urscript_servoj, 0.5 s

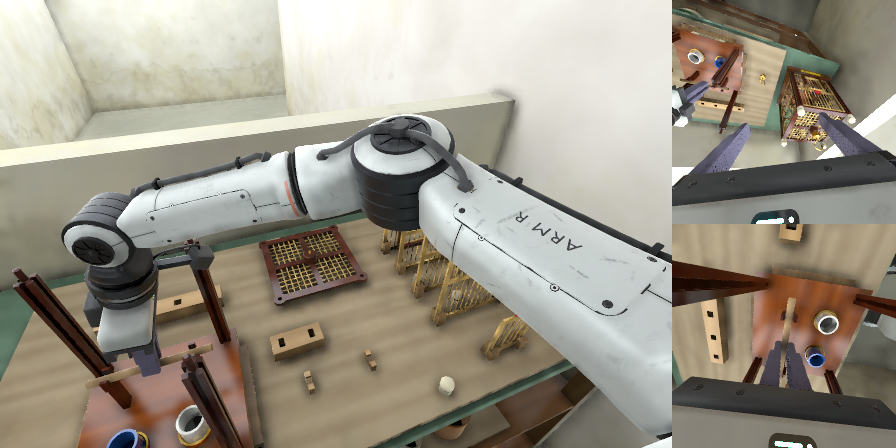R joints 95 -4 -106 67 100 -66 -16, 499 111 135, 8 17 -98, -100 7 -7, 11. L joints 142 82 -90 129 101 -114 65, 341 383 430, 47 18 -87, -35 94 0, 128. Torso joints 406. Base. Head -25 37. Camera 149 -37 589, 72 -34 -60, -42 -91 0
servoj([1.6622, -0.0694, -1.8508, 1.1780, 1.7540, -1.1570, -0.2879]) # right
rq_move(234) # right
servoj([2.4858, 1.4291, -1.5633, 2.2584, 1.7693, -1.9869, 1.1431]) # left
rq_move(0) # left
set_torso([0.406])
set_base([0.000, 0.000, 0.0000])
set_head([-0.4344, 0.6467])

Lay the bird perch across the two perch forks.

servoj([1.6596, -0.0692, -1.8529, 1.1796, 1.7507, -1.1535, -0.2859]) # right
rq_move(204) # right
set_base([0.000, 0.000, 0.0002])
